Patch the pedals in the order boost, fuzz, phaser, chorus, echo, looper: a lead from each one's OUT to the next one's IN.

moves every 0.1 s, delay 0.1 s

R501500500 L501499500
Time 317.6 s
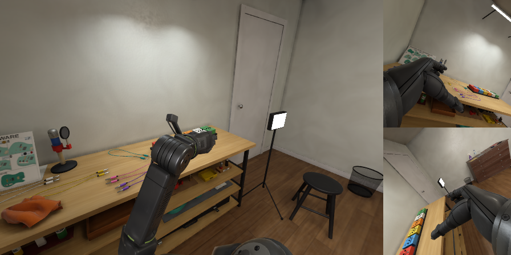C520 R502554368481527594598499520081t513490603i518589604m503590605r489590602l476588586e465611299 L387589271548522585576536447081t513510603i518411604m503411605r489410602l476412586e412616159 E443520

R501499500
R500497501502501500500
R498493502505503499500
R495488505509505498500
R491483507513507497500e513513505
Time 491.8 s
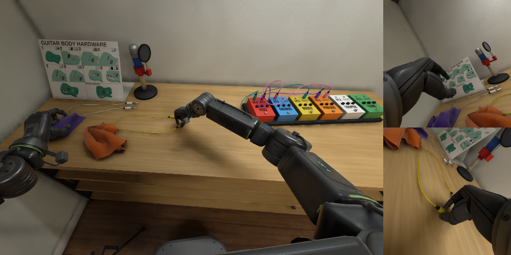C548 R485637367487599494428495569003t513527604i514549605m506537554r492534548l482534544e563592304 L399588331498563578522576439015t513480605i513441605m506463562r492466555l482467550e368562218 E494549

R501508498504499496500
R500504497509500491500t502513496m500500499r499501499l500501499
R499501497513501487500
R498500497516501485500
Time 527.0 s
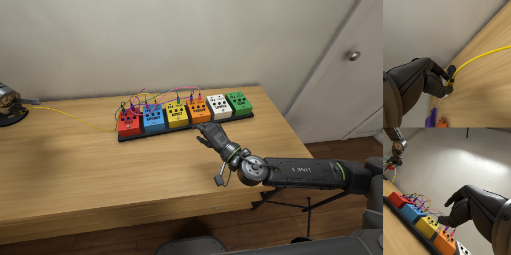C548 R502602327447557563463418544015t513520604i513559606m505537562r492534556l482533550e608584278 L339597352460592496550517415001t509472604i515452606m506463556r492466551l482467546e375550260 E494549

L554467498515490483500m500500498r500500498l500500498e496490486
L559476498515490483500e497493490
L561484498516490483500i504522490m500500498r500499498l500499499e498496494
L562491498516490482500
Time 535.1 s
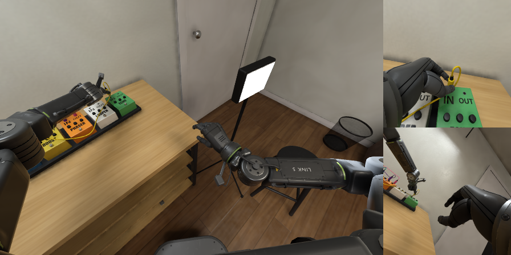C549 R502601326447557563463418544015t513520604i513559606m505537562r492534556l482533550e608584277 L394614404526568569593502463003t513472604i514451606m506462552r491464547l482465542e403567291 E494549

hold
Lt500489497i501511496
hold
hold
L501500499t501487496i502514495
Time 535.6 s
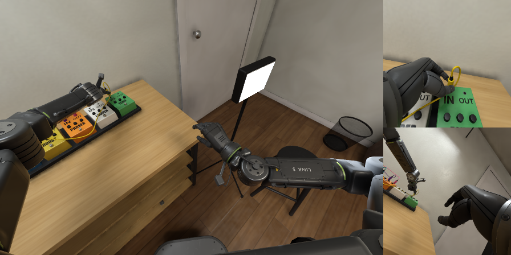C549 R502601326447557563463418544015t513520604i513559606m505537562r492534556l482533550e608584277 L394614404526568569593502463003t512472604i513451606m506462552r491464547l482465542e403567291 E494549

L500502499t502486495
L501504499
L500506498
L501507498t501485495i503516494
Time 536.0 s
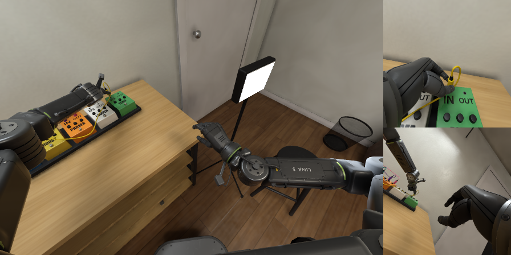C549 R502601327447557563463418544015t513520604i513559606m505537562r492534556l482533550e608584278 L394615404526568569593502463003t513472604i513451606m506462552r491464547l482465542e404568291 E494549

L500509499t501482493i504519492
L501510499t501479492i504522490
L500510499t501477490i505525488
Lt502474488i506527486
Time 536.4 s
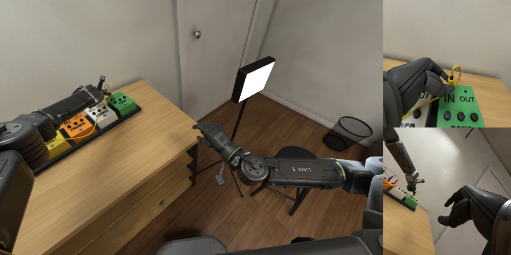C548 R502601327447557563463418544015t513520604i513559606m505537562r492534556l482533550e608584278 L394617404526567569593502463002t513472604i513451606m506462552r491464547l482465542e405569292 E494549

Lt502471486i506529484
Lt502472486
hold
L500504499
hold
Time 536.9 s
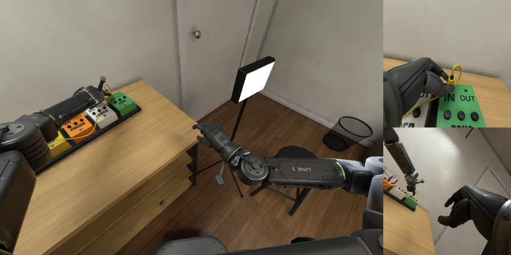C548 R502601327447557563463418544015t513520604i513559606m505537562r492534556l482533550e608584278 L393617404526567569593502463002t514471604i513451606m506462552r491464547l482465542e405570292 E494549

Lt500485495i503516494
L500503499t500501500i500501500
L500502498i500499500
L500500498t499501500i499498500
L500496498499499500500t499501499i499498499
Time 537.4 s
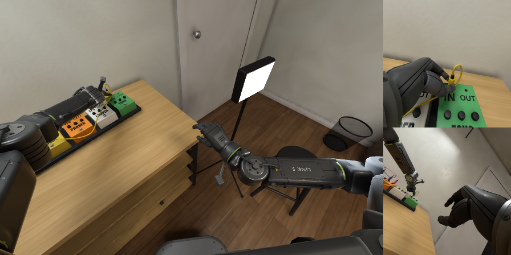C549 R502601327447557563463418544015t513520604i513559606m505537562r492534556l482533550e608584278 L394618404526568569593502463005t514473604i514449606m506462552r491464547l482465542e405570292 E494549

L501490498t499502500i499498500
L501486498498499500500t499504500i499495500m500501504r500502502l500501503e501489503
L502483499497499500500i499496500m500501503r501503503
L501484499t500502500i500498499m500501507r500500504l501502505
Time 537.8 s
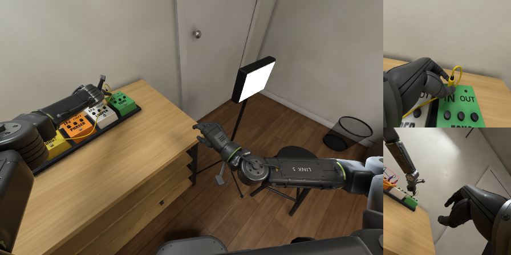C549 R502601326447557563463418544015t513520604i513559606m505537562r492534556l482533550e608584278 L394616404525568569593501464008t513475604i513447606m506462553r491464547l482465543e404568292 E494549

L502485499497499500500t499500500m499500503r500500503l500501502
L501489499r500500502
Lm500501503r500500502l500500501
Lm500500504r500500502
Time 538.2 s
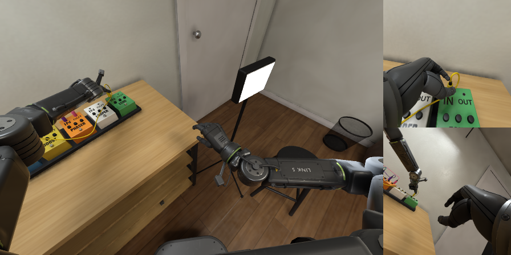C549 R502602327447557563463418544015t513520604i513559606m505537562r492534556l482533550e608584277 L394612404524571566594500465010t513477604i513445605m505463558r491466551l481467547e404565292 E494549

Lm500501503
Lm500500502r500500502l501500501
Lm500500501l500500501
Lt500498500i500502500r500500502l501500502
L501498498500501500500t500496500i500504500
L501498499
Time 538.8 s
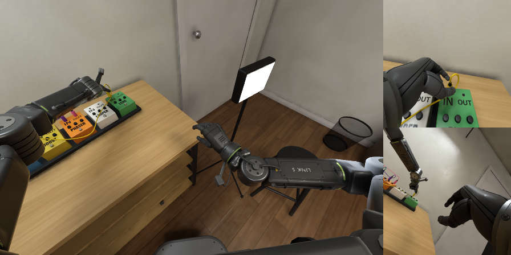C549 R502602326447557563463418544015t513520604i513559606m505537562r492534556l482533550e608584277 L394611404524571566594500465009t512476604i513445605m505464562r492466555l482467549e404565292 E494549

Lt500497500i500504500
L501499499500501500500t500497500i500504500
Lt500497500i500504500
Lt500497500i501505500
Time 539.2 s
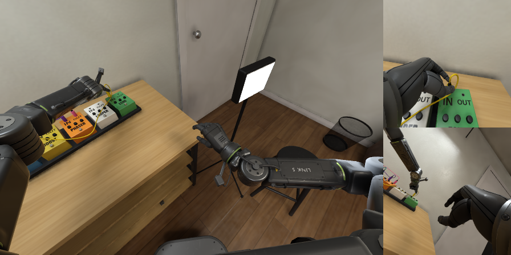C549 R502602326447557563463418544015t513520604i513559606m505537562r492534556l482533550e608584277 L394611404525571566593500464002t513472604i513450605m505464562r492466555l482467550e404565292 E494549

L500500498t500497500i501505500
L500502498t500497500i500501500
L500504498t500496500
L501506499t500497499i500505498
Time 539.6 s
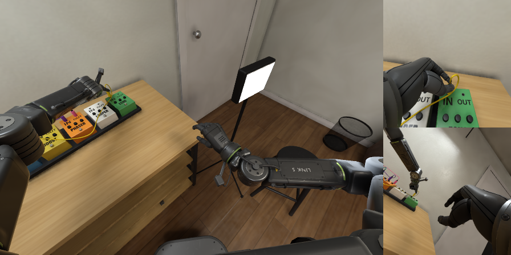C549 R502602327447557563463418544015t513520604i513559606m505537562r492534556l482533550e608584277 L394611404525571566593500464000t513470604i514453606m505464562r492466555l482467550e404565292 E494549

L501507499t501492497i502512496m500500498r500500498l500500499
L501509499t501487495i503517493m500500497l500500498
L501512499r500500497
L501514500m500500497l501500498
